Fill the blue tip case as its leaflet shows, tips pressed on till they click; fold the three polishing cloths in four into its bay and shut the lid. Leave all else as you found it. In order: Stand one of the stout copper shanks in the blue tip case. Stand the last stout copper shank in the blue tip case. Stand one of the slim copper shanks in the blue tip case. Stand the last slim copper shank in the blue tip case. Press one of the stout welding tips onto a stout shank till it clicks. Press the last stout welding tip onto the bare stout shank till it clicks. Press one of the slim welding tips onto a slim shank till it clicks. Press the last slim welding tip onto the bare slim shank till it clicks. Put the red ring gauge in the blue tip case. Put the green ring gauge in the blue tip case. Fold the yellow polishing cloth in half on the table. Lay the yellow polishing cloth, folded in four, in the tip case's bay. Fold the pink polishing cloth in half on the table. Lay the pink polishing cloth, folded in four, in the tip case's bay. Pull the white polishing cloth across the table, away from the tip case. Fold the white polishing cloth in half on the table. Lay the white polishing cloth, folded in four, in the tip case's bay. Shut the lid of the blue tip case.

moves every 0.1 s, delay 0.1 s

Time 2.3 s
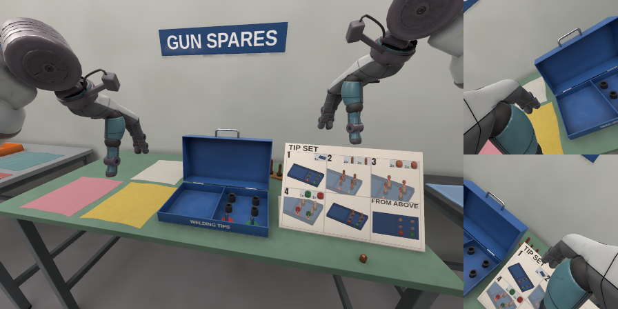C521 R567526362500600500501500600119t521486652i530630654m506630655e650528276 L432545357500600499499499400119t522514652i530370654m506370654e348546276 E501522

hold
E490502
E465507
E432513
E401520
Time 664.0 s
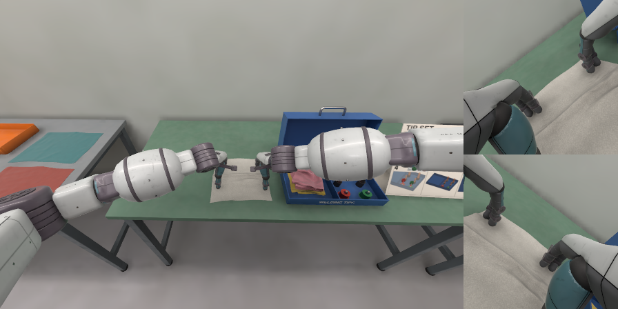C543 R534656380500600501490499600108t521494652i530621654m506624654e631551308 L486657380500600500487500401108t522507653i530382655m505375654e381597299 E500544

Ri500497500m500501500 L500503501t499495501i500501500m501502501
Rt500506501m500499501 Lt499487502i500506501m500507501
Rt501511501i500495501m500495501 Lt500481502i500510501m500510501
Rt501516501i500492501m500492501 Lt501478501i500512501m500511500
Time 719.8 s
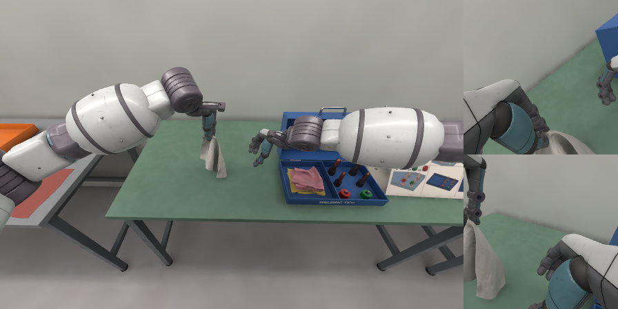C543 R523624379456590496491500600055t521520654i530596655m506596655e644546296 L478602385500600500486500401000t521453654i530438655m506440654e374573305 E500544

R492502497500501510500 L492483498
R492502497499501510500 L492483499
R491502497499501510500 L493483498
R491502498500501510500 L492483498e494489499
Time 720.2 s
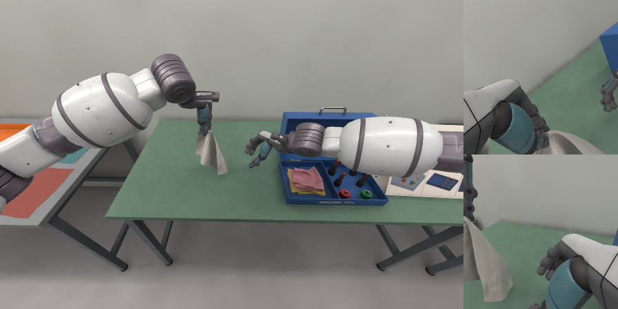C543 R518625378444583496493500600055t521520654i530596655m506596655e645551293 L475595384501600500486500401000t521453654i530438655m506440654e372570305 E500544

R491503497500501510500 L492483498e494488499
R492503498499501510500 L493484498
R493502498499501508500 L494486498
R495502498500500506500 L495490499
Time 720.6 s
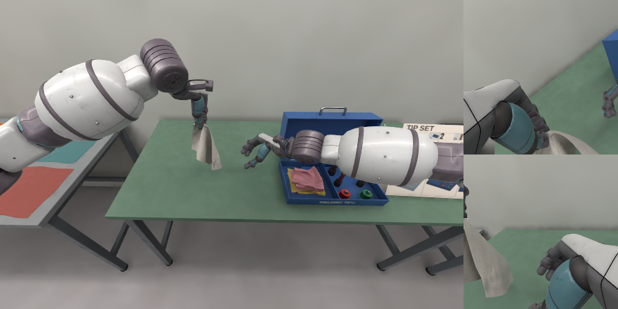C543 R514625377433574496494500600055t521520654i530596655m506596655e646557292 L472588383500600500486500401000t521453654i530438655m506440654e370566304 E500544

R496501499500500504500 L497493500
R498501500
R499500500500500501500 L499499500
hold
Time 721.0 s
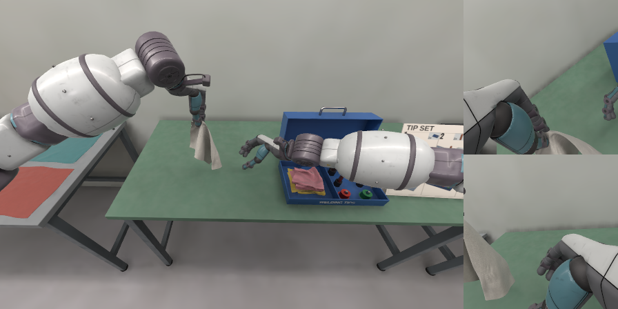C543 R513625376430571496494500600055t521520654i530596655m506596655e646559291 L471585383500600499486499401000t521453654i530438655m506440654e369565304 E500544

R500500500
hold
hold
hold
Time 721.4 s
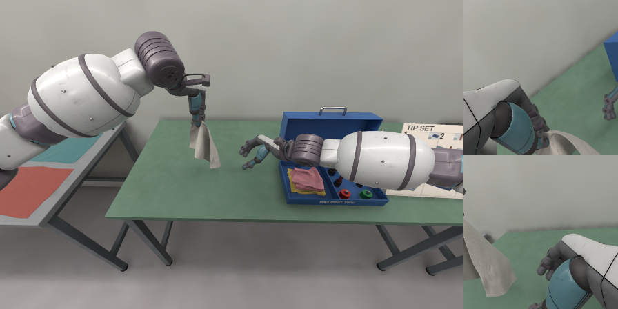C543 R513625376430571496494500600055t521520654i530596655m506596655e646560291 L470585382500600499486499401000t521453654i530438655m506440654e369564304 E500544

hold
hold
hold
hold
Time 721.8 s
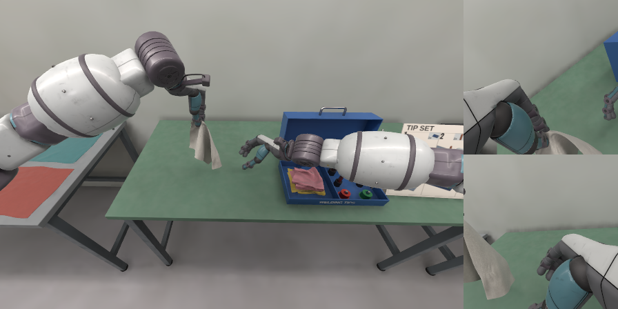C543 R513625376430571496494500600055t521520654i530596655m506596655e646560291 L470585382500600499486499401000t521453654i530438655m506440654e369564304 E500544

hold
hold
hold
hold
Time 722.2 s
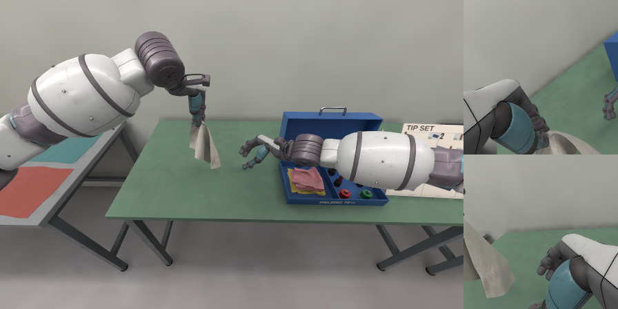C543 R513625376430571496494500600055t521520654i530596655m506596655e646560291 L470585382500600499486499401000t521453654i530438655m506440654e369564304 E500544

hold
hold
hold
hold
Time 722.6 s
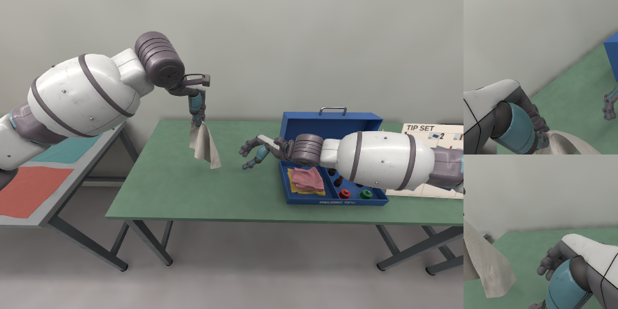C543 R513625376430571496494500600055t521520654i530596655m506596655e646560291 L470585382500600499486499401000t521453654i530438655m506440654e369564304 E500544

hold
hold
hold
hold
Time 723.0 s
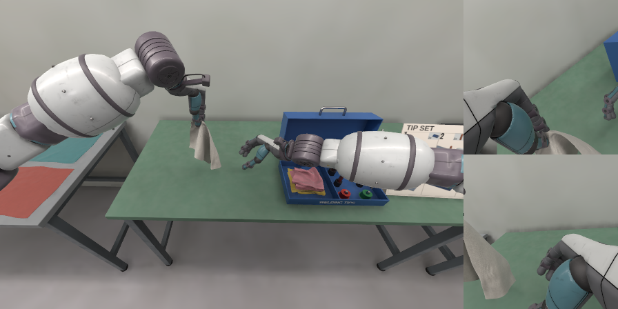C543 R513625376430571496494500600055t521520654i530596655m506596655e646560291 L470585382500600499486499401000t521453654i530438655m506440654e369564304 E500544

hold
hold
hold
hold
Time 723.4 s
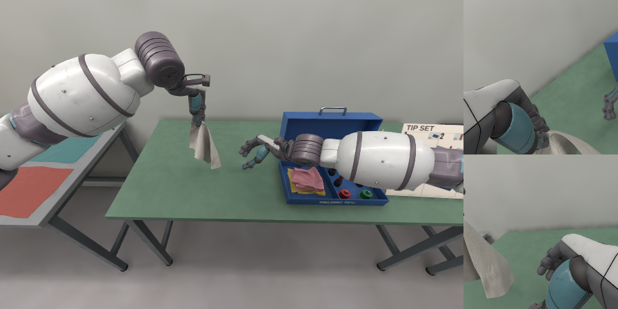C543 R513625376430571496494500600055t521520654i530596655m506596655e646560291 L470585382500600499486499401000t521453654i530438655m506440654e369564304 E500544

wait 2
L500500500500498500500
R499500500500501501500 L500500499500497500500
R499499500 L501500498500494500500
R499499499500502501500 L501499498500491500500
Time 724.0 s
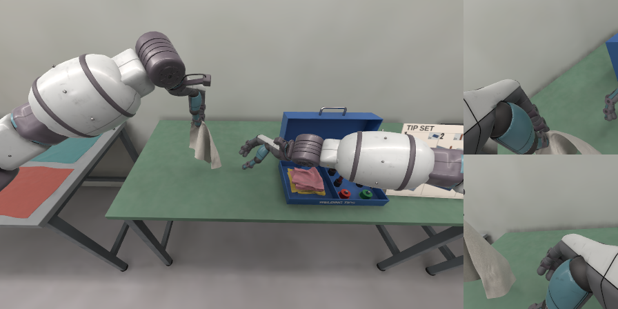C543 R513625376429571497495500600055t521520654i530596655m506596655e646560290 L470585382500600499488499401000t521453654i530438655m506440654e370565304 E500544

R498498499500502502500 L501499497500489500500
R498500499500502502500 L500499496500487501500
R498499499501502502500 L501499496500486501500
R498499499501502502500 L501499497500486500500
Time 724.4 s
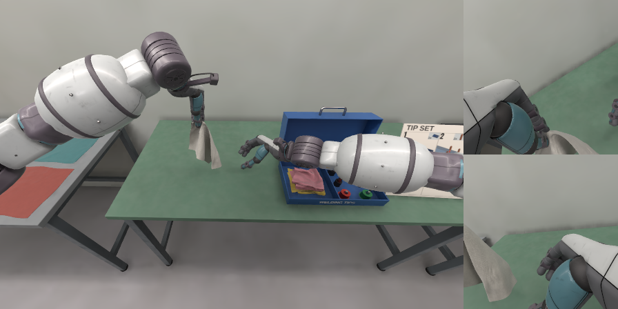C543 R512625376428569498497500600055t521520654i530596655m506596655e646563289 L470585381500600499504499400000t521453654i530438655m506440654e372565306 E500544

R498499499500502502500 L501500497500487500500
R498499499500502502500e500504499 L500500496500487501500e509497507
R497499499500502502500 L500500496500486501500e509495508
R498499499500502502500 L500499496500486501500e508490508
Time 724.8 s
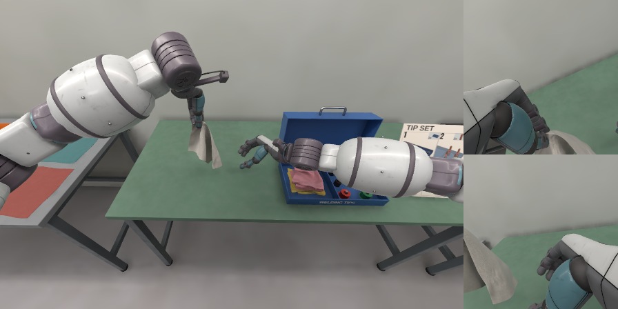C543 R511624376426567501501499600055t521520654i530596655m506596655e646566288 L471585379500600500526500404000t520453654i530438655m506440655e377564310 E500544

R498499499500503502500 L501499497500487500500e506484508
R498498499 L501498497500487500500e505479508
R497499498500502501500 L500500496499487501500e506479509
R497498499501502502500 L500499496500486501500e508478509
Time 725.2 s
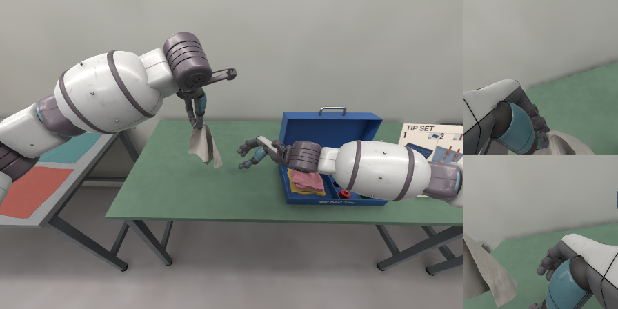C543 R510624375424565503504499600055t521520654i530596655m506596655e646568287 L471585378501600501543500410000t520453654i530438655m506440655e378559312 E500544

R498500499500502502500 L500500497500486500500e507479508
R498498499500502502500 L501498497500487500500e507478507
R498500499500503502500 L501499496499487500500e508480507
R498499499501503502500 L501498496499487500500e509481507
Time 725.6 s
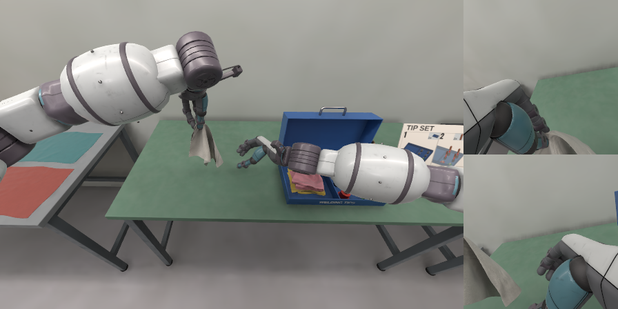C543 R509623375423563506507499600055t521520654i530596655m506596655e646571286 L470585377500600501560501420000t520453654i530438655m506440655e381550315 E500544

R498499498501502502500 L501500496499487500500e509477507
R498499499500502502500e499513495 L501500497500486500500e508470506
R498498499500502502500e498515495 L500499497500486500500e509467505
R498499499500502502500e498515494 L500499497500487500500e510469505
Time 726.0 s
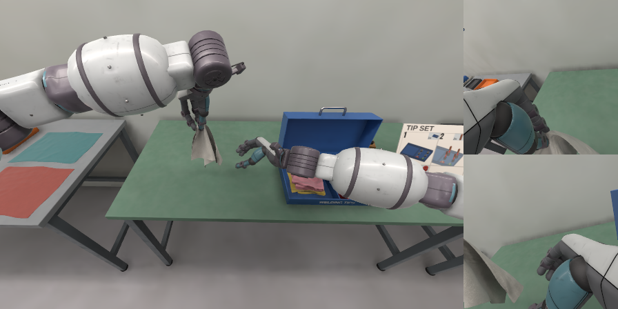C543 R508623375421561509510499599055t521520654i530596655m506596655e646575285 L471584375500600501575500434000t520453654i530438655m506440655e384541318 E500544

R497499499501502502500e498515495 L500499496499487501500e510472504
R497499499501502502500e497515495 L500499496499487500500e511473504
R498500499500503502500e497515494 L500499497499486500500e511476504
R498498499500503502500e497515494 L500499497500486500500e512478503
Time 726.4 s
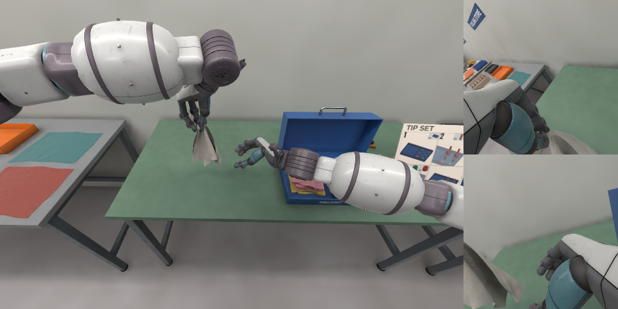C543 R507622374420559511513499599055t521520654i530596655m506596655e645581282 L471584373500600501586500450000t520453654i530438655m506440654e388528320 E500544

R497499499500502502500e497515494 L501500496500487500500e512480503
R497500498500502502500e496515494 L501500496499487500500e512482503
R497499499500502502500e496515494 L500499497499487500500e512483503
R498498499501502502500e496515494 L500500497500486500500e511485502
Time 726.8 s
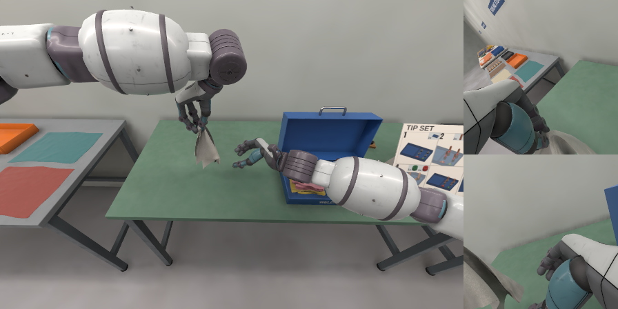C543 R506622374419557514516499599055t521520654i530596655m506596655e644587280 L471584372500600501595500468000t520453654i530438655m506440654e393520321 E500544

R498499499501502502500e496515494 L500501497500486500500e511487502
R498499499500502502500e495515494 L500499497499487500500e510487502
R497499499500502502500e495515494 L500499497499487500500e511485501
R497499499500503502500e494515494 L501500496500487500500e512482500
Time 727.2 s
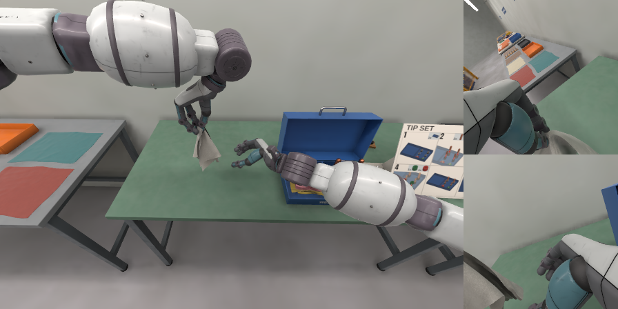C543 R505621374418554516519499598055t521520654i530596655m506596655e642593277 L471584371500600501599500488000t520453654i530438655m506440654e397514322 E500544

R498499499e494516493 L501500496500487500500e512480500
R498499498501502501500 L500499497499486500500e512481500
R497499498501502502500e494516493 L500500496499486500500e512481499
R497499499500503502500e493516494 L500500497500487500500e512480498
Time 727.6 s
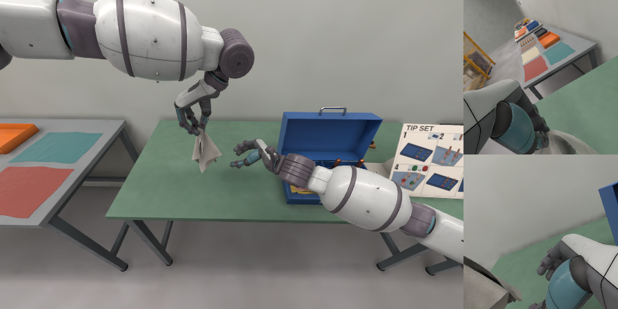C543 R504620373417553519522500597055t521520654i530596655m506596655e640600275 L471584369500600501600500508000t521453654i530438655m506440654e401506322 E500544

R498500499500502502500e494513495 L500500497500488500500e511481497
R498498499501502502500 L500499497499490500500e510484498
L500500498499493500500e511480496
Re497507498 L500500499500496500500e513476494
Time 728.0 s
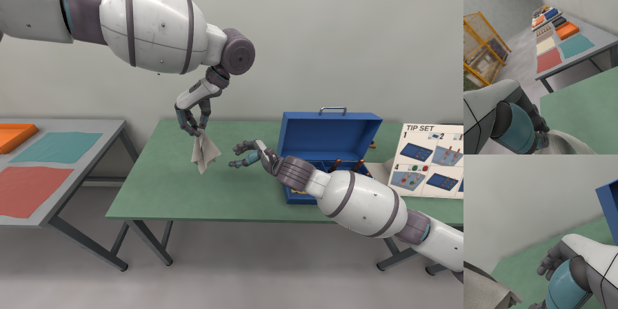C543 R503620373416550522525500597055t521520654i530596655m506596655e638605273 L471584368500600500597500525000t521453654i530438655m506440654e406499321 E500544

R499501500 L500500500500498500500e510483496
hold
L500499500
hold
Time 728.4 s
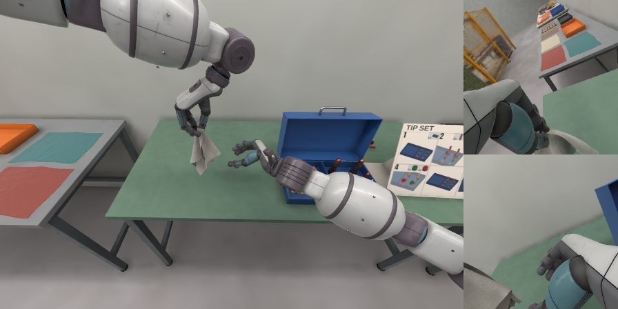C543 R502619373416550523526500597055t521520654i530596655m506596655e637606272 L471584368500600501596500529000t521453654i530438655m506440654e410491319 E500544

hold
hold
hold
hold
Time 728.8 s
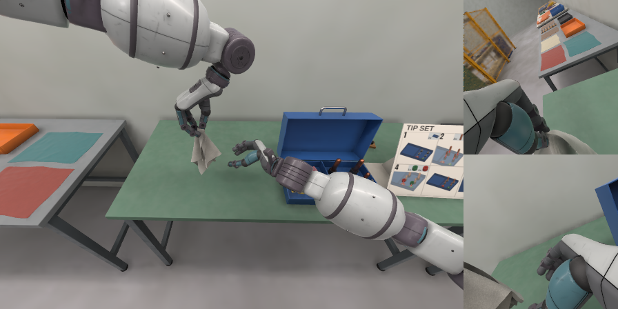C543 R502620373416550523526500597055t521520654i530596655m506596655e637606272 L471584368500600500596500529000t521453654i530438655m506440654e410492319 E500544

hold
hold
hold
hold
